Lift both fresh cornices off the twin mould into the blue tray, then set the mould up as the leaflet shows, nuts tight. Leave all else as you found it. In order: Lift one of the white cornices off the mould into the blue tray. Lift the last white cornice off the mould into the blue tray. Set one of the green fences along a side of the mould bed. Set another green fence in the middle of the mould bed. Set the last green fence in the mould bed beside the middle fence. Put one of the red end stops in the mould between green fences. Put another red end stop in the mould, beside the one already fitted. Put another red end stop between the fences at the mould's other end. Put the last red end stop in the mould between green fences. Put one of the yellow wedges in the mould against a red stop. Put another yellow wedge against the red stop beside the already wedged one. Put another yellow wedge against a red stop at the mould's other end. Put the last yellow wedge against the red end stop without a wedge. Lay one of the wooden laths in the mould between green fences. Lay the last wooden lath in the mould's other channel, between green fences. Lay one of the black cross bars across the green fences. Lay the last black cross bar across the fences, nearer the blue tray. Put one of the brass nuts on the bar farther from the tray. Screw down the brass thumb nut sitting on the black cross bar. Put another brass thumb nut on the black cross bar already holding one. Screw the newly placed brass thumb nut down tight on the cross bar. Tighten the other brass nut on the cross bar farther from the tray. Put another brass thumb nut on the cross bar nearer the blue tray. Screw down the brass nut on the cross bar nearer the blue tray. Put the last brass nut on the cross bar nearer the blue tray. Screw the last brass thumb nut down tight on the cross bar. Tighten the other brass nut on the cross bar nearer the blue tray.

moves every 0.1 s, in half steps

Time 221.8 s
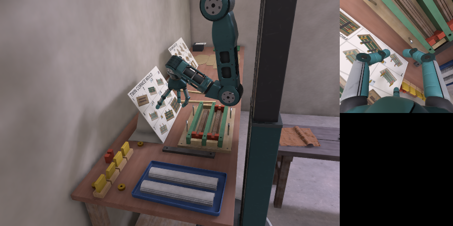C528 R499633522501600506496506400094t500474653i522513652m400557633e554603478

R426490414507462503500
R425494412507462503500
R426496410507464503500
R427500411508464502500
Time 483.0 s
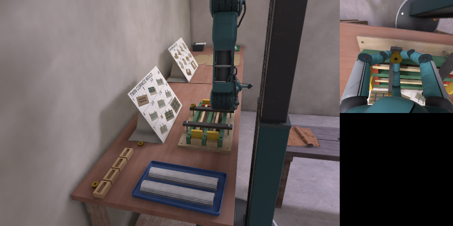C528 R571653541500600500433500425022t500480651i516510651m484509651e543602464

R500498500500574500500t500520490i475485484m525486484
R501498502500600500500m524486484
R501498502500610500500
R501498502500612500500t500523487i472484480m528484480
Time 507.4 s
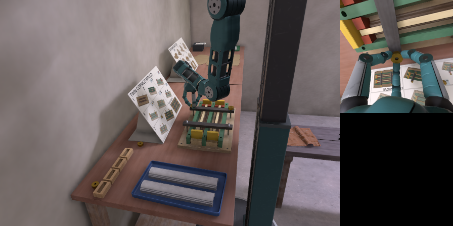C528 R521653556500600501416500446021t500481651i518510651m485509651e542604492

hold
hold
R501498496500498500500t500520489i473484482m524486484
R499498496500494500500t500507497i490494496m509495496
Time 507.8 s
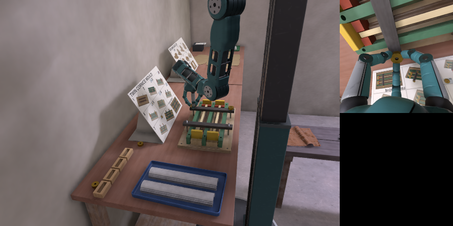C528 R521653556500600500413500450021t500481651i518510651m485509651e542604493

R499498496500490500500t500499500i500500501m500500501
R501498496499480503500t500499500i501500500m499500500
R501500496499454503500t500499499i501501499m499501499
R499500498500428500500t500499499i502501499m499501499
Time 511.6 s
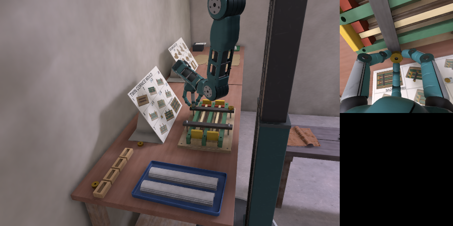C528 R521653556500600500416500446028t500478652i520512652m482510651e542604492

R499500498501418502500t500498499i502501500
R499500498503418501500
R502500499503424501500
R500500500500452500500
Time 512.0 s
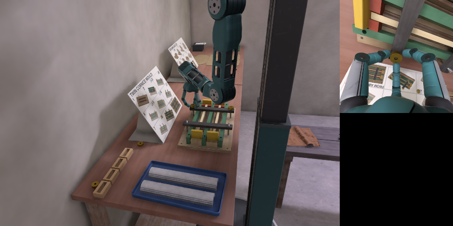C528 R521653555500600500452500412031t500476651i522513652m481511650e547605484

Rt500501500
Rm499501501
R500500500501500502500t500500501m498501501
R500500500t500498501i501501500m497502501
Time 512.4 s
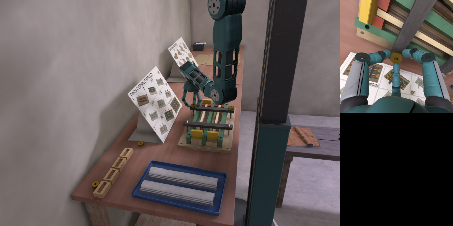C528 R521653556500600500465500406031t500476651i522513652m480511651e548605483

hold
Rt500500501i498499500m500500501
Rt500506501i493496500m506497501
R500500500500502500500t500501500i497498499m502499500
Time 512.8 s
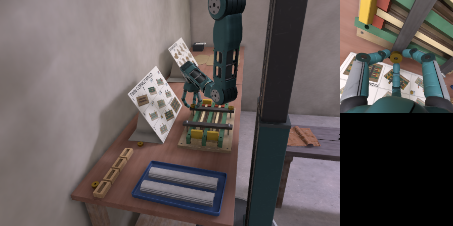C528 R521653555500600500465500406033t500475652i522513652m478512652e548605483

R500500500500504500500t500512495i485491493m515491493
R500500500500508500500t500521489i474485483m526485483
R500500500500516500500t500529484i467481475m533481475
R500498500500528500500t500527484m531482476
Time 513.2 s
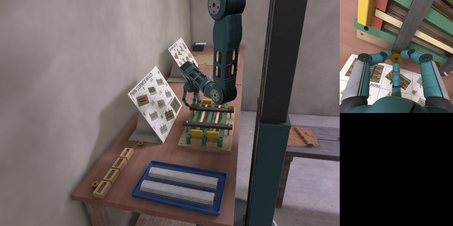C528 R521653556500600500462500408023t500480651i517510651m484509651e548605484

R500498500500548500500
R499498498500566500500i467481475m530483477
R499498498500574500500t500525485
R496498499500576500500t500524486i469482476m532482476
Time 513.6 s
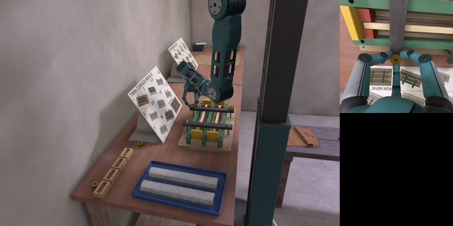C528 R521653555499600500428500431022t500481650i516509650m483510651e544604489

R496498501499580498500
R499498503499574498500t500527485i471483478
R503498503500550500500
Rt500529484i472483479m528483478
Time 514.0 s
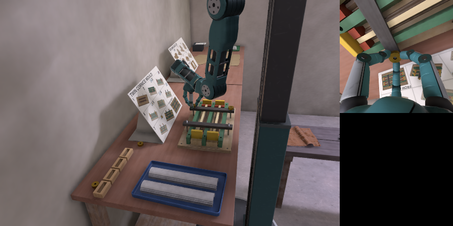C528 R520653556500600500405500469022t500477651i515509650m485508650e540603495

hold
Ri470482478m528483478
R504500499t500522489i476486485m522486485
R504500499500498500500t500508497i491495496m508495496
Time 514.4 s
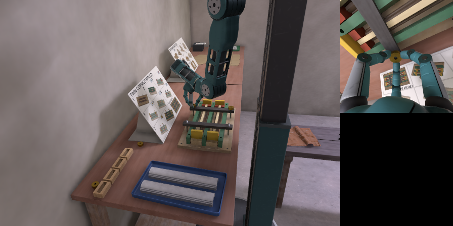C528 R520653556500600500404500471022t500478651i516509651m485509650e540603496

R504500499500494500500t500499500i499500500m499500500
R504498499500490500500t500498500i501500500
R503492497498488501500t500498500m499501500
R502478499500488500500t500497500i501501500m499500500
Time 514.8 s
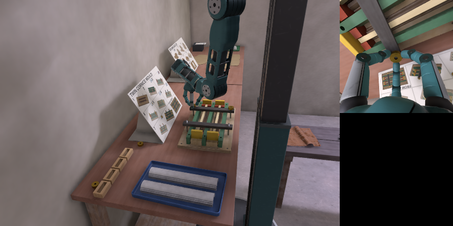C528 R520652556500600500406500466027t500476652i518510651m482510651e540603495

R502468499500488500500t500495500i505503500m496502500
R500476500i506503500m494503500
R500490500t500497501i506503501m494503501
hold
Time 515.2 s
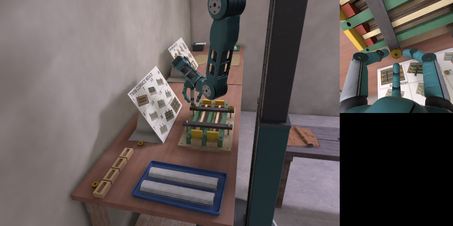C528 R521647556500600500408500460038t500471652i523513651m477513651e540604495

Rm497501501
hold
hold
R499498496500498500500
R495494493500494500500
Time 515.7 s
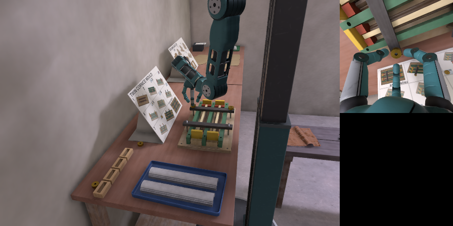C528 R521647555500600500409500460041t500471653i524514652m475514652e540604495

R490488484500486500500
R484486474500476500500
R478484463500468500500i501501500
R476486458500464500500
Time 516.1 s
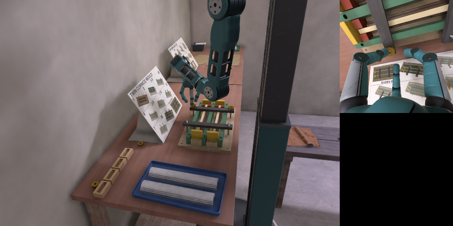C528 R518645551500600500416500446041t500471653i525514652m475514652e542604491

R473486456500462500500
R473486456500460500500
R474484458498460501500
R474486458498460501500
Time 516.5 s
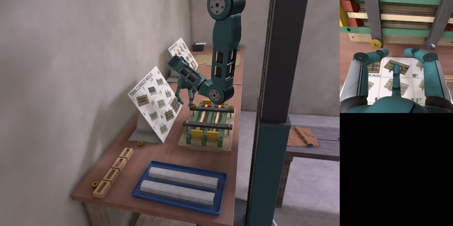C528 R513642543500600501431501427042t500471653i525515652m475514652e546605485

R474486458500460500500
R474486458500460500500
R476486458498462501500
R474484458499462503500
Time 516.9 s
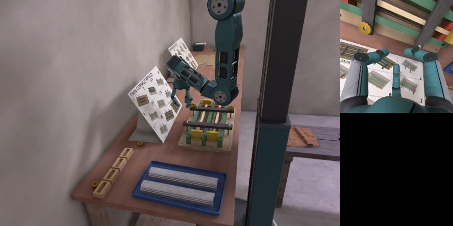C528 R507639534501600500455501411042t500471653i526515652m475514652e550605482

R473484456501462502500
R474486458500460500500
R474486458500460500500
R472484457498460501500
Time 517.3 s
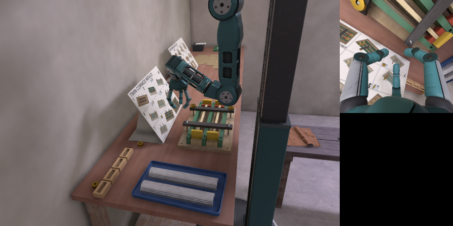C528 R501635524500600501485501401042t500471653i526515652m475514652e553604481

R469484456498462501500
R469484456498462501500
R467482457500460500500
R462480454500460500500
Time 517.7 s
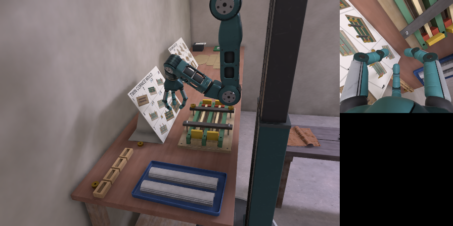C528 R495632515500600501513501401042t500471653i526515652m475514652e554604482

R457480452498460501500
R454480449498462501500
R445478443498462501500
R435474439498462501500
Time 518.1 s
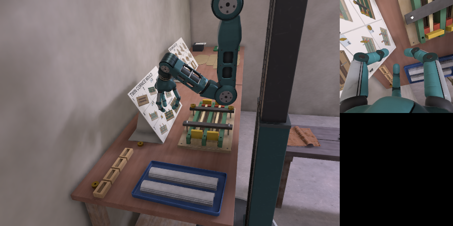C528 R485627504500600500540500409042t500471653i526515652m475514652e548605483

R425474436500466500500
R417474435500472500500
R412474434498478501500
R408474436498482501500
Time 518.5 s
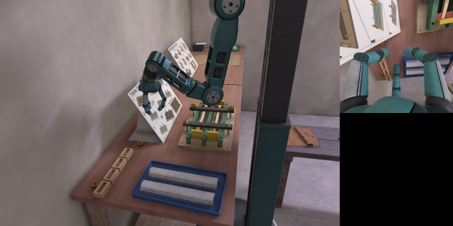C528 R469622491500600501559500419042t500471653i526515652m475514652e532603482

R407476438498488501500
R407478438498492501500
R405478439
R405480439501498502500
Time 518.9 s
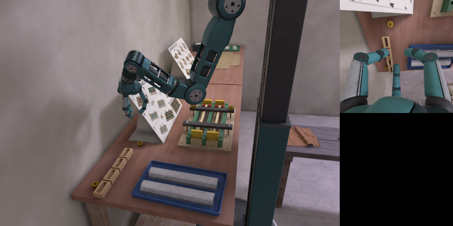C528 R449617478501600500564500423042t500471653i526515652m475514652e513597476

R405482439
R409482437
R415484442498498501500
R426486448
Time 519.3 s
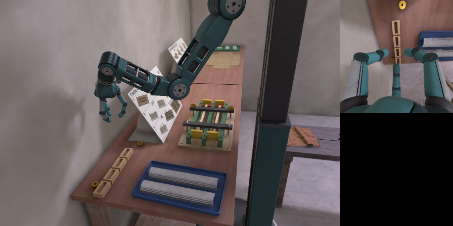C528 R432614467501600501564500424042t500471653i526515652m475514652e498587468

R448490464
R472494481
R491498493
hold
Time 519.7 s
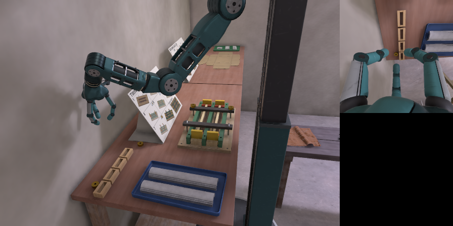C528 R423612460501600500565500424042t500471653i526515652m475514652e492581465

hold
hold
hold
R500508500e500508500
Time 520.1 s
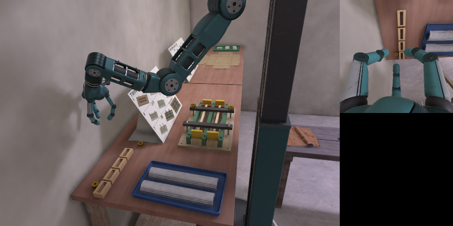C528 R423613460500600500565500424042t500471653i526515652m475514652e492581465

R500520500e500520500
R500534500e500534500
R500544500e502544499
R500556500e503550501
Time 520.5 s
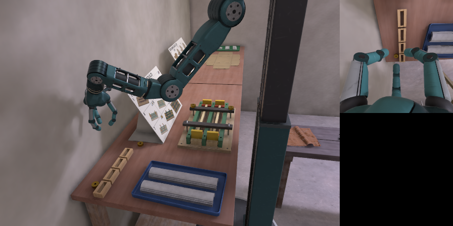C528 R423619460500600500565500424042t500471653i526515652m475514652e492587465

R500554500e503550501
R500550500e503548501
R500544500e500544500
R500542500e500544500
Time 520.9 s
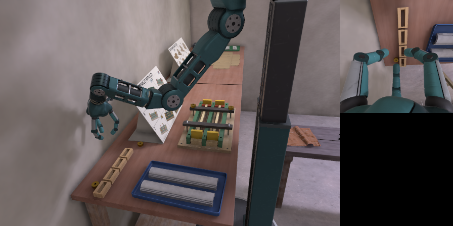C528 R423631460500600500565500424042t500471653i526515652m475514652e492597465

R500542500e500544500
R500544500e500544500
R500544500e500544500
R500544500e500544500
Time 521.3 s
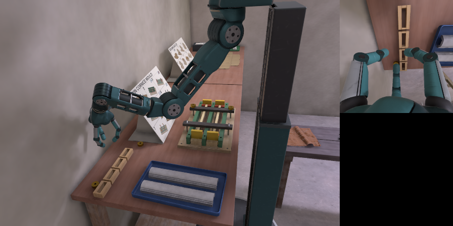C528 R423640460500600500565500424042t500471653i526515652m475514652e492606465

R500542500e500544500
R500534500e497542499
R501520502e497532499
hold
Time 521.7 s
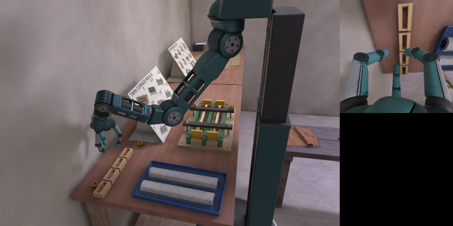C528 R423646460500600500565500424042t500471653i526515652m475514652e492615465

hold
hold
hold
hold
Rt500509500i501501500m498501500
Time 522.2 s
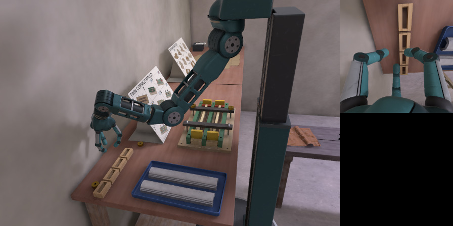C528 R423646460500600500565500424042t500471653i526515652m475514652e492615465

hold
Rt500508500
hold
hold
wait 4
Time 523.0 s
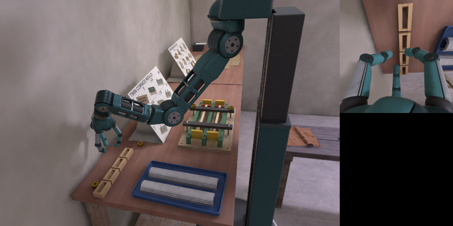C528 R423646460500600500565500424038t500480653i527515652m473515652e492615465

R498502494500498500500
R493506488500494500500
R488512473500484500500
R482516457500476500500
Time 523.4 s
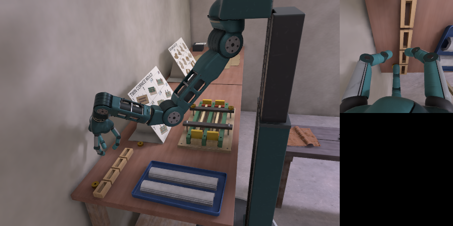C528 R421648456500600500571500429038t500480653i527515652m473515652e492614464

R476522447500470500500
R474526441500468500500
R473532438498466501500
R473534438499466503500
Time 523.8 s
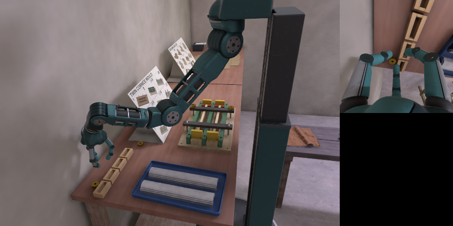C528 R416654444501600500585499448038t500480653i527515652m473515652e490611460

R474536439499466503500
R474538441501466502500
R476536447498470501500
R480532458498476501500
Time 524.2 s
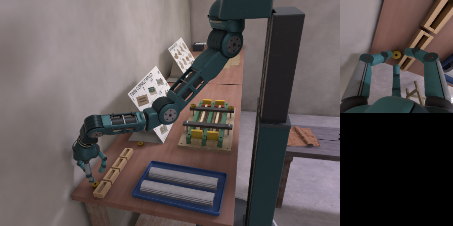C528 R411660433500600501594500466038t500480653i527515652m473515652e487606455

R488524473498486501500
R495514485501492502500
R499506496
hold
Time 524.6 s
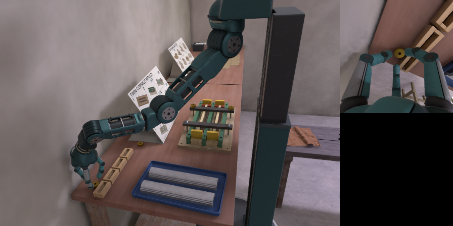C528 R410664429500600501596500473038t500480653i527515652m473515652e486604453

hold
hold
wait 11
R500502500
R501506502
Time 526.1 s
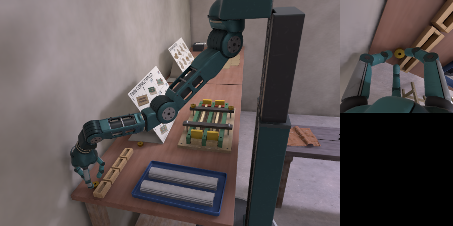C528 R410664430500600500596500473038t500480653i527515652m473515652e486604453

R501512504
R501520504
R501524504
R501522502
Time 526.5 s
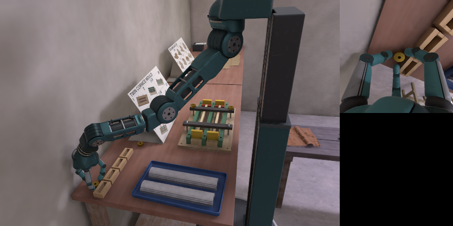C528 R410668430500600501596500473038t500480653i527515652m473515652e486604454

R500516500
R499510498
R500504500498500501500
hold
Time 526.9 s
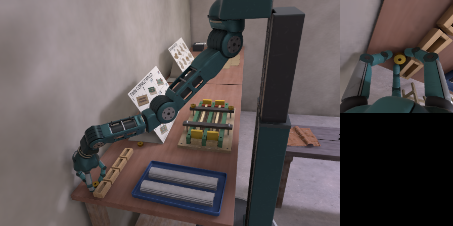C528 R410670430500600500596500473038t500480653i527515652m473515652e486604454

hold
Rm499501501
Rt500508500i492495500
Rm509495501
Ri493496500m508495501
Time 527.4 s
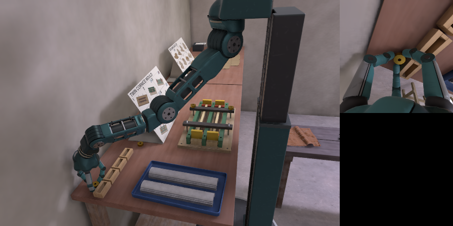C528 R410670430500600500596500473030t500486653i522513653m474515653e486604454

Rm509495501
Ri497498500m509495499
R500500500t500502499i495497499m511494496
Ri494496499m510494495
Rt500503498i492495497m508496495
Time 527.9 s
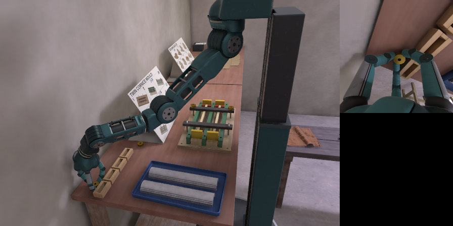C528 R410670430500600500596500473023t500487653i521512654m480511654e486604454

Ri490494497m506497496
Rt500503498i489494495m505497496
hold
hold
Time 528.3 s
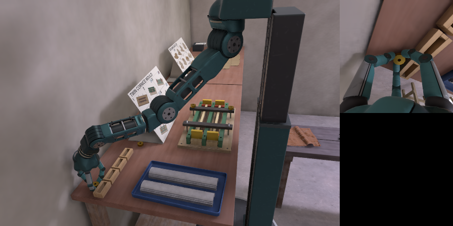C528 R410670430500600500596500473022t500488652i519511653m479512653e486604454

hold
R500496500
R500490500
R500480500
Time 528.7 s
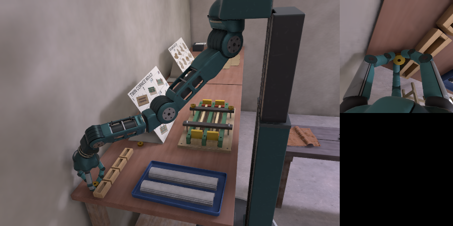C528 R410669430500600500596500473022t500488652i519511653m479512653e486604454

R503470501
R505462502
R510458505
R520458508
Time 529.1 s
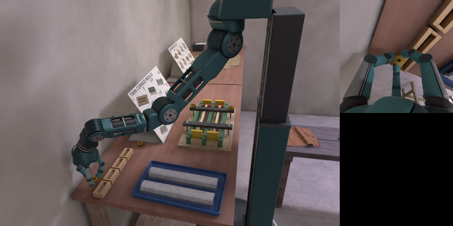C528 R411662431499600500596500473022t500488652i519511653m479512653e488606454

R532460512
R547458517
R557454522
R567450527
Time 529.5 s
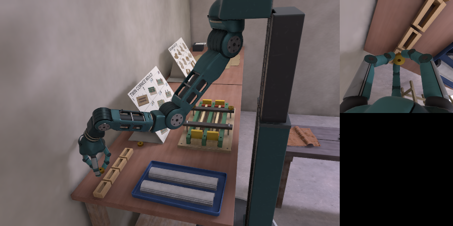C528 R419653434499600500596501473022t500488652i519511653m479512653e494614457

R575448530
R575450530
R567458527
R547472519
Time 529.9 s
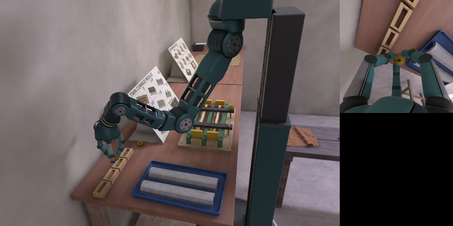C528 R433644439499600499596501473022t500488652i519511653m479512653e502621460

R527484509
R510494505
hold
R498500501501502497500
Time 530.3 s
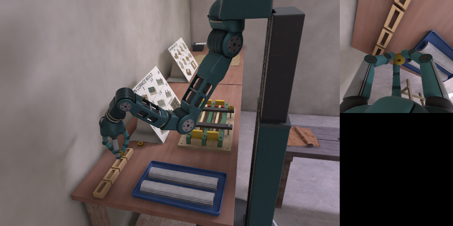C528 R438641441499600500596501473022t500488652i519511653m479512653e503622461

hold
hold
R502498499
R500492500e500494500
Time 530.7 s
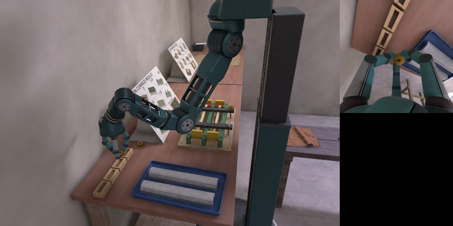C528 R438641441500600500596500472022t500488652i519511653m479512653e503622460

R500480500e501482502
R500466500e501466502
R500454500e500456500
R500444500e497452499
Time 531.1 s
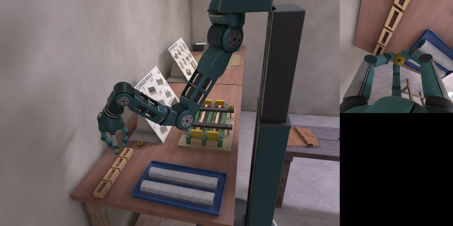C528 R438635441500600500596500472022t500488652i519511653m479512653e502616460

R500446500e497454499
R500452500e500456500
R500458500e501458502
R500458500e501458502
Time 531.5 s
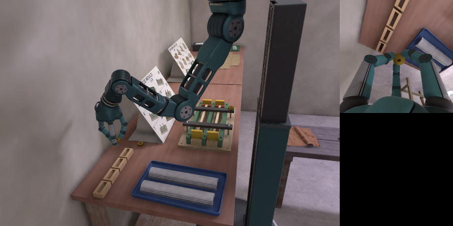C528 R438624441500600500596500472022t500488652i519511653m479512653e502606460

R500458500e501458502
R500456500e500458500
R500458500e501458502
R500456500e501458502
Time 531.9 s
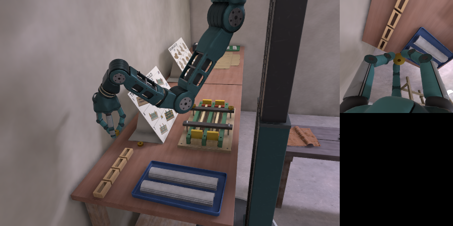C528 R438616441500600500596500472022t500488652i519511653m479512653e502597460

R500456500e503458501
R500458500e503458501
R500466500e506460504
R500480500e506472504
